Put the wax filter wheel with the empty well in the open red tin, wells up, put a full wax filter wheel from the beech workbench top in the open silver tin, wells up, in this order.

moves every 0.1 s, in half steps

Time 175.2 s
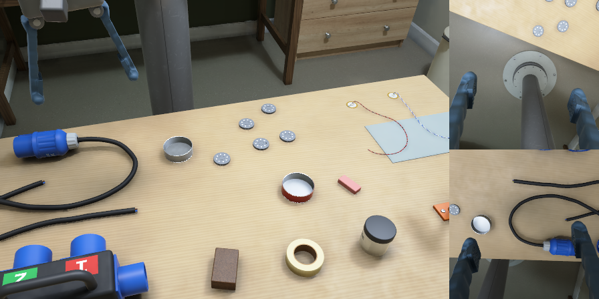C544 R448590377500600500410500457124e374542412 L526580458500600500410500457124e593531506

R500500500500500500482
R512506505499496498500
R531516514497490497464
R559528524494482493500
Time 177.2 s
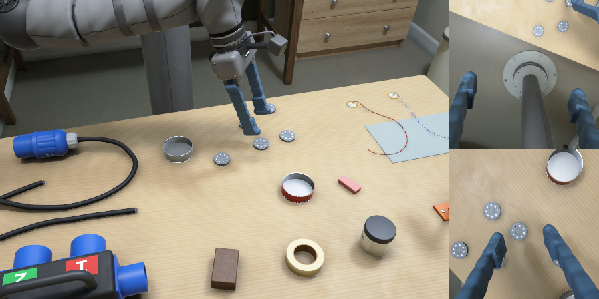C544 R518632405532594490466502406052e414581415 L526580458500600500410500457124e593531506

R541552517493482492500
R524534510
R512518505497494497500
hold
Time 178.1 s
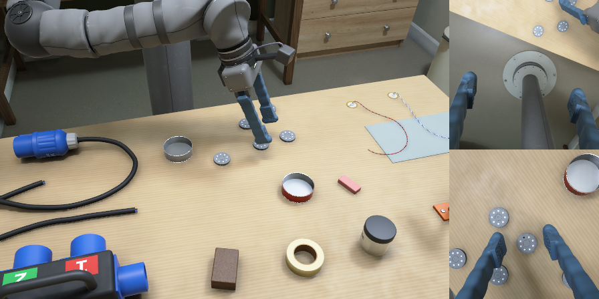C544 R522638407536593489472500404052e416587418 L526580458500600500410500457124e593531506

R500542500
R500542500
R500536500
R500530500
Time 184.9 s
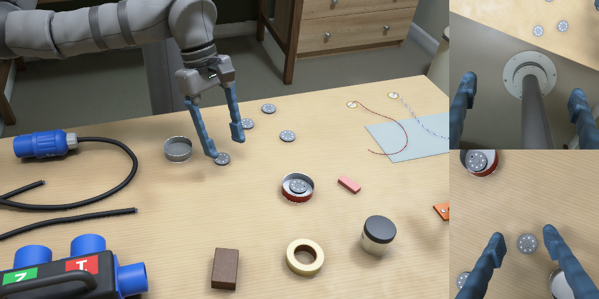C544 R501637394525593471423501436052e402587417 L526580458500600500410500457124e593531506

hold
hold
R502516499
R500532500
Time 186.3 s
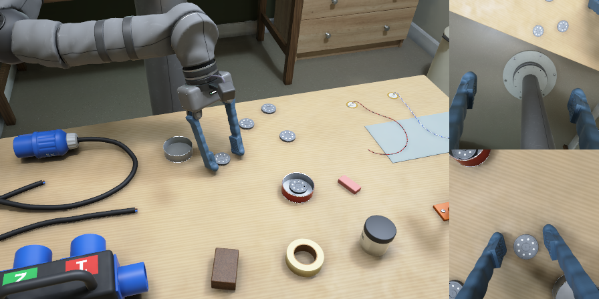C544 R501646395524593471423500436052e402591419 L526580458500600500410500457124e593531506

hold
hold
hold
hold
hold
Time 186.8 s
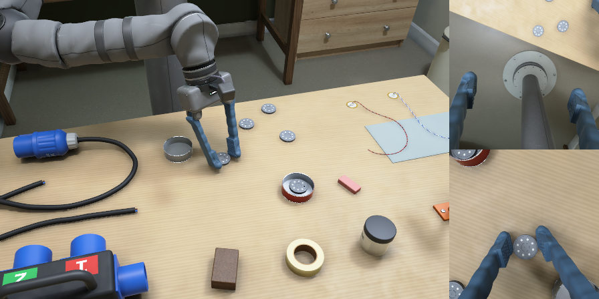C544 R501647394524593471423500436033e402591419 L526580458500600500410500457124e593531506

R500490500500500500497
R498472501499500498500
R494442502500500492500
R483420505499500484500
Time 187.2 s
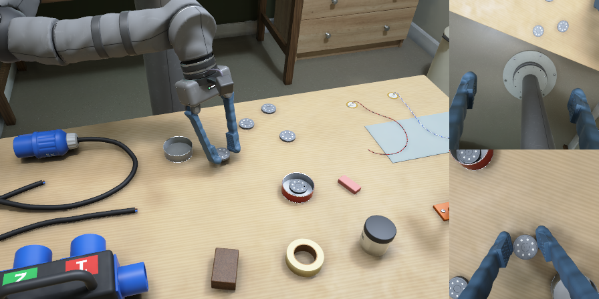C544 R500642395526592471423501436034e401590419 L526580458500600500410500457124e593531506

R450428515499502475500
R414452526500502471500
R395482534500502471500
R399498531500500473500
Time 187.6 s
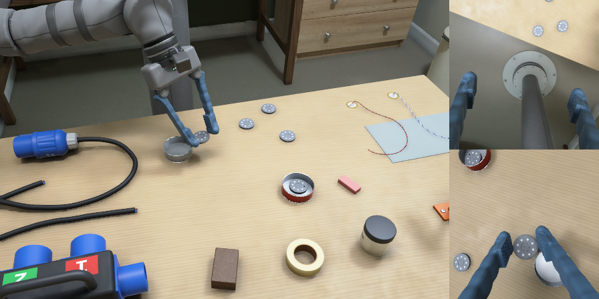C544 R488634398539587470423513437033e383588421 L526580458500600500410500457124e593531506

R422506526500500479500
R443508517500500485500
R467506510500500492500
hold
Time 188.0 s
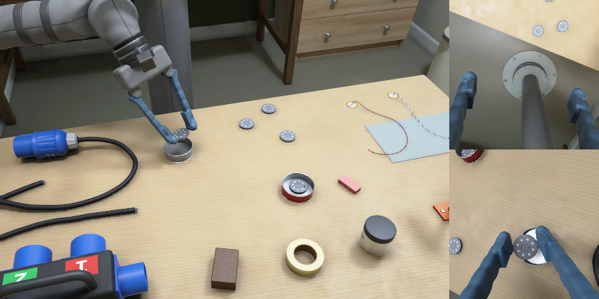C544 R479635401546584470424519437033e367588427 L526580458500600500410500457124e593531506

R494500502
R498500501
hold
hold
R500516500
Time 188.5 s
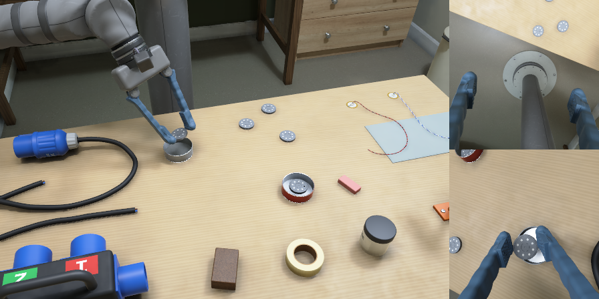C544 R479635401546583470424519437033e366588428 L526580458500600500410500457124e593531506

R500528500
R500538500
R500534500
R500526500
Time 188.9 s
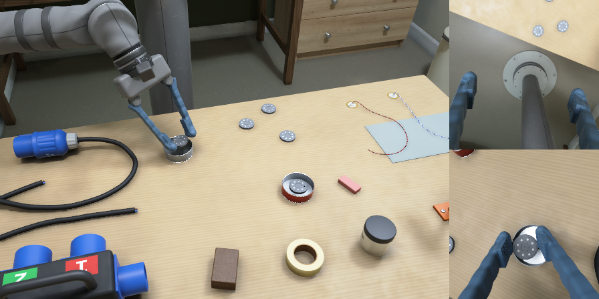C544 R479641401546584470424519437033e366590429 L526580458500600500410500457124e593531506

R500516500499500498503
hold
hold
hold
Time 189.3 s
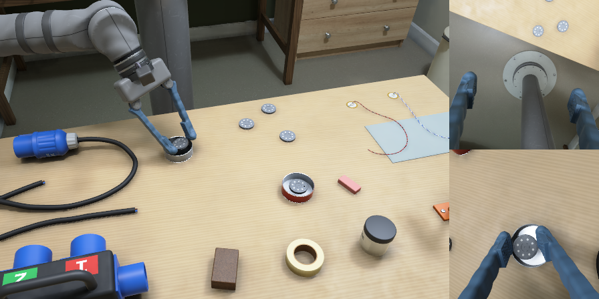C544 R479642401547583470425519437033e365591430 L526580458500600500410500457124e593531506

hold
hold
hold
hold
R500486500
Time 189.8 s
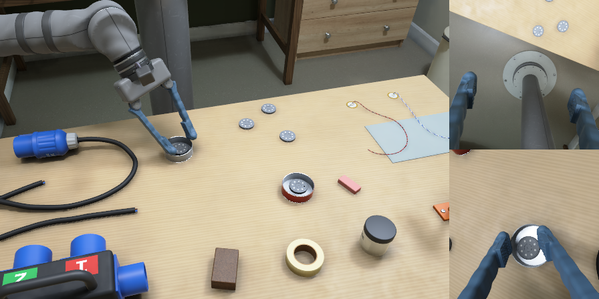C544 R479642401547583470425519437036e365591430 L526580458500600500410500457124e593531506

R500470500501500502500
R497444497504502505500
R492426494507504508540
R475410478510506512540
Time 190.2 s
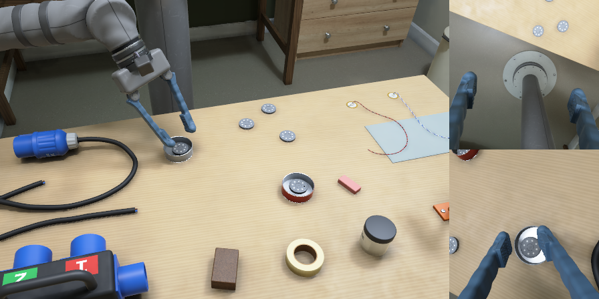C544 R478635401545584470424519438036e366587427 L526580458500600500410500457124e593531506

R455404463511506515540
R436408448513506517540
R425416439513506517540
R422426434513506517540
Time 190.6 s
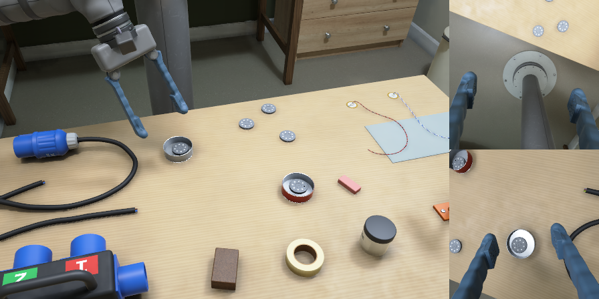C544 R470621394537589474420516442078e364576422 L526580458500600500410500457124e593531506

R425434437513506515540
R436446446510504514530
R450458459509504510500
R469474474
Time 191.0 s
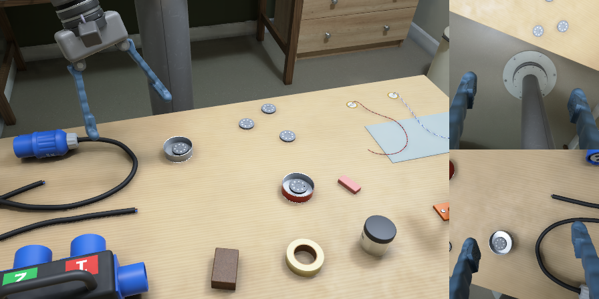C544 R459612385530593479418514445124e361567421 L526580458500600500410500457124e593531506

hold
hold
hold
hold
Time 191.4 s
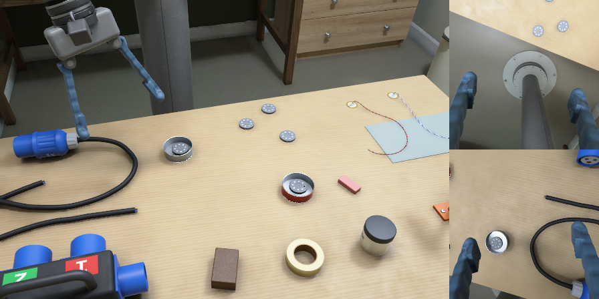C544 R457610384528594480417514446124e361566421 L526580458500600500410500457124e593531506

hold
hold
hold
hold
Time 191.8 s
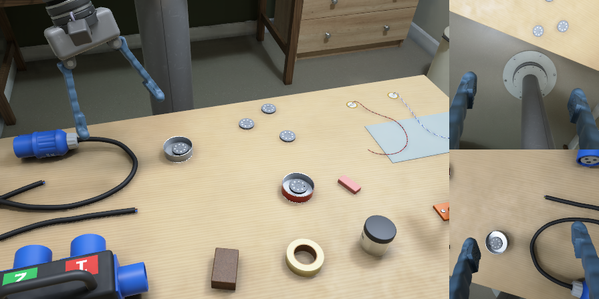C544 R457610384528594480417514446124e361566421 L526580458500600500410500457124e593531506

hold
hold
hold
hold
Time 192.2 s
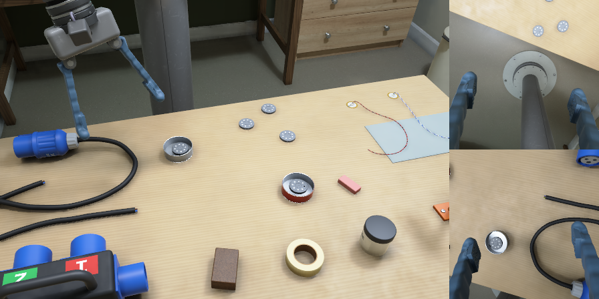C544 R457610384528594480417514446124e361566421 L526580458500600500410500457124e593531506

done
